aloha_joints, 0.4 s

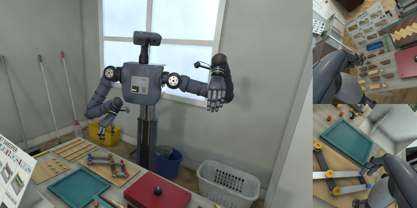R joints 16 27 -56 139 -9 -115 71, 352 -114 166, 0 0 -100, 95 -30 0, 60, tips 15 9 124, 24 84 125, 6 85 125, -10 40 66, -21 39 59. L joints 9 78 34 116 83 -99 19, 408 454 470, 0 0 -100, -100 0 0, 96, tips 15 12 123, 21 -106 124, 4 -106 125, -13 -107 122, -28 -104 102. Torso joints 784. Base. Camera 1260 415 718, -92 -24 -30, -27 96 6
[0.149, 1.364, 0.595, 2.021, 1.444, -1.728, 0.333, 1.00, 0.015, 0.012, 0.123, 0.021, -0.106, 0.124, 0.004, -0.106, 0.125, -0.013, -0.107, 0.122, -0.028, -0.104, 0.102, 0.273, 0.466, -0.982, 2.427, -0.155, -2.008, 1.247, 0.62, 0.015, 0.009, 0.124, 0.024, 0.084, 0.125, 0.006, 0.085, 0.125, -0.010, 0.040, 0.066, -0.021, 0.039, 0.059, 0.784, 0.000, 0.000, 0.000]

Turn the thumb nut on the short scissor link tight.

done
